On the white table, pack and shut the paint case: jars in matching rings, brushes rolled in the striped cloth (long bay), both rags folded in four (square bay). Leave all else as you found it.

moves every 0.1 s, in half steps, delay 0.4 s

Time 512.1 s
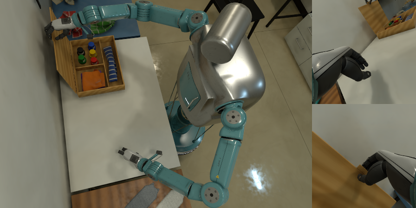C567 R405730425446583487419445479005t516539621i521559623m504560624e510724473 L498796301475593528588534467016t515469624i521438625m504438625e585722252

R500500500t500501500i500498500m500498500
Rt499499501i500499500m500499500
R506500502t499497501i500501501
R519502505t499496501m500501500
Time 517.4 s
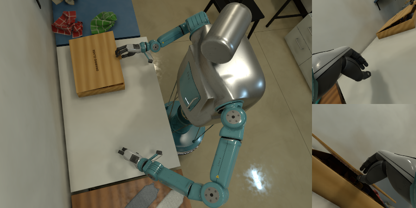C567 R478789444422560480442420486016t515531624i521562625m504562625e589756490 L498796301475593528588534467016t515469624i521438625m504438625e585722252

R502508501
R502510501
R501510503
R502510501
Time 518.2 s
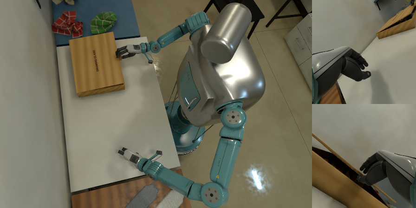C567 R479792444422560480442420486016t515531624i521562625m504562625e588756491 L498796301475593528588534467016t515469624i521438625m504438625e585722252

R502510501
R502510501t500502500
R500512500
R500512500
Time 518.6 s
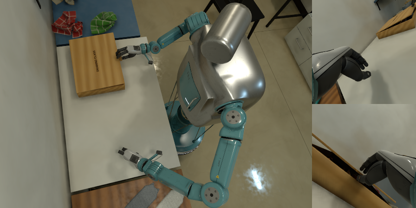C567 R479794444422560480442420486016t515531624i521562625m504562625e587756491 L498796301475593528588534467016t515469624i521438625m504438625e585722252

R500510500
R500508500
R500510500
R500510500
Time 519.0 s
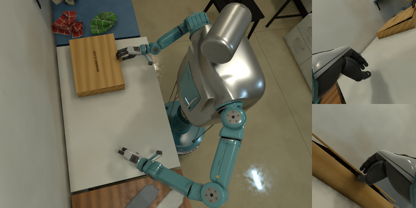C567 R479796444422560480442420485016t515531625i521562625m504562625e586756491 L498796301475593528588534467016t515469624i521438625m504438625e585722252

R500510500
R500510500
R500510500
R500508500t500499500
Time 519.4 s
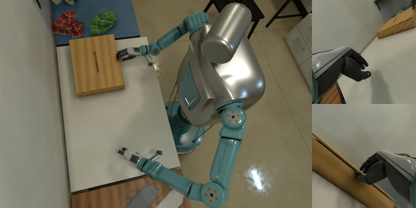C567 R479799444422560480442420486016t515531625i521562625m504562625e585756491 L498796301475593528588534467016t515469624i521438625m504438625e585722252

Rm500500501
R500506500
hold
hold
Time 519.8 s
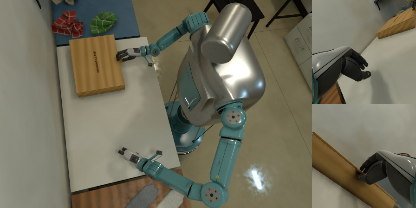C567 R479800444422559480442420486016t515532624i521563626m504563625e584756491 L498796301475593528588534467016t515469624i521438625m504438625e585722252

R506504502t500496500i500503500m501502500 L502498501t500504500i500495500m500495500
R512504502t500491500i501510499m501509499 L502494501t500510500i500490500m500490500
R519500505t500485500i501517499m501511498 L504492500t500515500i500485500m500485500
R526496506t500482500i500521499m500518499 L506490500t501518500i500483500m500484500
R526496506t500481500i500518500m500518500 L508490501t501519500i500482500m500482500
R526498506t500481500i499516501m499519501 L508490501t500519500i500482500m500481500
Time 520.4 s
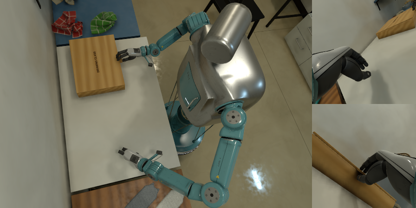C567 R480800445422560480442420486023t515528624i521566626m504567626e585756491 L498796301475593528588534467024t515472624i521434625m504434625e586722252

R523492507t500482500i500515500m499518500e521488506 L508488501t500516501i500481500m500481501
R521488506501500498500t500485499i500515499m500518500 L508488501t500516499i500483499m500482500
R518482505501500496500t500486498i500511498 L508486501501500503500t500513498m500487500
R514478503502500494500i500507499m500508500 L508484501i500495499
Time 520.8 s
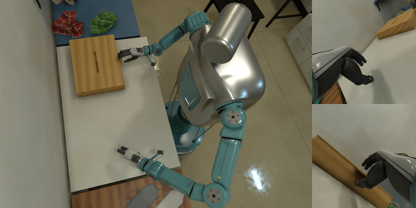C567 R485800446422560480442420485061t515510625i521587625m505585625e588753493 L499794301475593528588534467061t515491624i521415626m504416625e588721251

R510476502502500494500t500495499m500503500 L508484501501500503500
R507474503502500494500 L509484499
R507474503502500494500 L509486499
R507474503 L508486501501500503500
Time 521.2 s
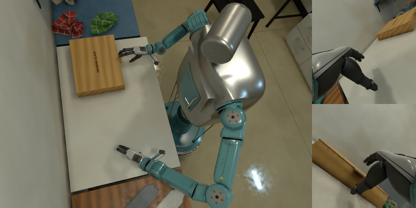C567 R489796447424562481440422485096t515489623i521605624m504605625e593750495 L501790301474592528588535467096t515511623i521395624m504394625e591721250

R506474502501500496500 L508484501
R506474502502500494500 L508484501
R506474500502500494500 L508484501501500503500
R504472500501500496500e527502485 L508484501
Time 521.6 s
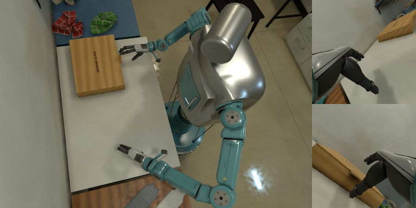C567 R491791447426565481437424484096t515488623i521606624m504606626e597748495 L503787301472592529587536467096t515512623i521395625m504394625e593720250

R502472501500500496500 L509484499501502503500
R502472501500500496500e511492500 L506482500
R502472501501500496500e497480518 L508484501501500503500
R502474501501500496500e485468533 L508486501
